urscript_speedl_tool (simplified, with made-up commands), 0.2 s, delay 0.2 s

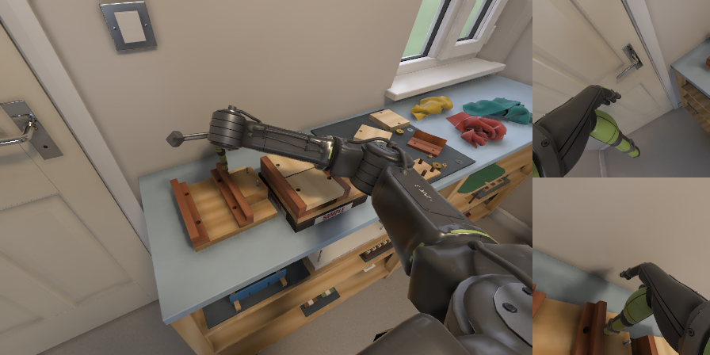R -121 404 539, -6 96 28, -22 -29 93, 96, tips 15 -12 123, 24 101 126, 7 106 125, -10 40 66, -22 39 59. L -500 196 177, 1 100 0, 45 0 -89, 96, tips 15 12 123, 21 -106 124, 4 -106 125, -13 -107 122, -28 -104 102. Base. Camera 513, 0 69 73, 100 0 0

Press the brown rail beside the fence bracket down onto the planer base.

right: speedl(in_tool([0.001, -0.006, 0.014, 0.00, 0.00, 0.00]), a=5)
right: rq_move(0)
right: set_thumb([0.000, 0.000, 0.000])
right: set_index([0.000, 0.000, 0.000])
right: set_middle([0.000, 0.000, 0.000])
right: set_ring([0.000, 0.000, 0.000])
right: set_little([0.000, 0.000, 0.000])
left: speedl(in_tool([0.000, 0.000, 0.000, 0.00, 0.00, 0.00]), a=5)
left: rq_move(0)
left: set_thumb([0.000, 0.000, 0.000])
left: set_index([0.000, 0.000, 0.000])
left: set_middle([0.000, 0.000, 0.000])
left: set_ring([0.000, 0.000, 0.000])
left: set_little([0.000, 0.000, 0.000])
set_base([0.000, 0.000, 0.00])
